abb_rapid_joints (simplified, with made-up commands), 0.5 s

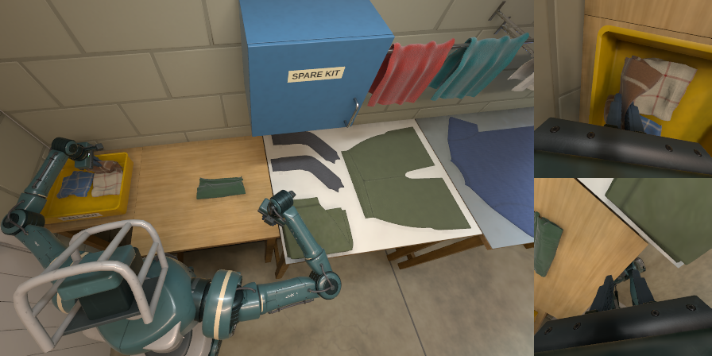R joints 59 71 -36 119 -80 108 -111, 365 -307 159, 2 17 -99, -37 -91 -17, 33. L joints 90 68 -83 72 83 -83 -70, 535 524 117, 25 7 -97, -93 -27 -26, 7. Torso joints 323. Base. Camera 42 -324 1080, 49 5 -87, 14 -99 2
T_ROB_R: MoveAbsJ [58.6,70.6,-35.7,119.5,-80.4,108.2,-110.9], v10, fine, tool0;
T_ROB_R: g_MoveTo 33.0;
T_ROB_L: MoveAbsJ [90.5,67.7,-82.8,71.7,82.6,-83.3,-69.9], v10, fine, tool0;
T_ROB_L: g_MoveTo 7.3;
Set_torso [322.5];
Set_base [0.0,0.0,0.0];

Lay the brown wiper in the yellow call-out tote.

T_ROB_L: MoveAbsJ [86.4,75.0,-83.2,83.6,83.1,-80.9,-64.9], v150, fine, tool0;
T_ROB_L: g_MoveTo 7.0;
